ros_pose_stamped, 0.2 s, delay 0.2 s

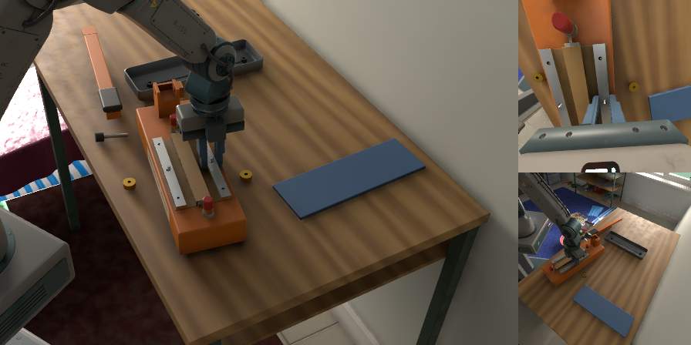R 452 -223 74, 0 -1 -100, 77 -64 1, 17. Base. Camera -327 -757 909, 64 36 -68, 52 -86 4
pose: {position: {x: 0.4520, y: -0.2229, z: 0.0738}, orientation: {x: 0.906, y: 0.423, z: 0.001, w: 0.003}}
gripper: {position: 0.0175}
base: {forward: 0.0000, left: 0.0000, turn_left: 0.000}

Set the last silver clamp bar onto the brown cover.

pose: {position: {x: 0.4520, y: -0.2230, z: 0.0728}, orientation: {x: 0.906, y: 0.424, z: 0.001, w: 0.003}}
gripper: {position: 0.0325}
base: {forward: 0.0000, left: -0.0001, turn_left: 0.000}
